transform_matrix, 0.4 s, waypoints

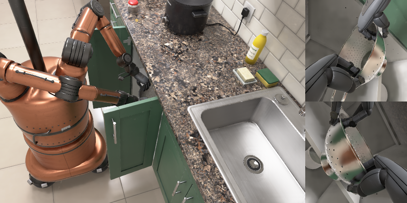R 115 500 603, 9 31 -95, -13 95 30, 4, tips 6 23 105, 17 37 101, 4 42 103, -10 47 101. L -6 520 630, 8 16 -98, -70 -70 -18, 0, tips 13 -32 103, 17 -42 104, 5 -44 104, -10 -48 101. Camera 934 151 1735, -58 27 -77, 32 94 9
right matrix: -0.988 -0.130 0.089 0.115 -0.096 0.946 0.310 0.500 -0.124 0.298 -0.947 0.603; gripper: 0.004; thumb: 0.006 0.023 0.105; index: 0.017 0.037 0.101; middle: 0.004 0.042 0.103; ring: -0.010 0.047 0.101
left matrix: 0.714 -0.696 0.084 -0.006 -0.698 -0.697 0.165 0.520 -0.056 -0.176 -0.983 0.630; gripper: 0.000; thumb: 0.013 -0.032 0.103; index: 0.017 -0.042 0.104; middle: 0.005 -0.044 0.104; ring: -0.010 -0.048 0.101

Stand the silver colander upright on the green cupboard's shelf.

right matrix: -0.988 -0.129 0.089 0.118 -0.097 0.949 0.302 0.495 -0.123 0.289 -0.949 0.604; gripper: 0.037; thumb: 0.011 0.014 0.104; index: 0.017 0.064 0.104; middle: 0.003 0.064 0.104; ring: -0.011 0.065 0.102
left matrix: 0.716 -0.694 0.082 -0.007 -0.696 -0.699 0.165 0.521 -0.057 -0.175 -0.983 0.630; thumb: 0.017 -0.057 0.090; index: 0.016 -0.027 0.096; middle: 0.004 -0.035 0.099; ring: -0.010 -0.047 0.101
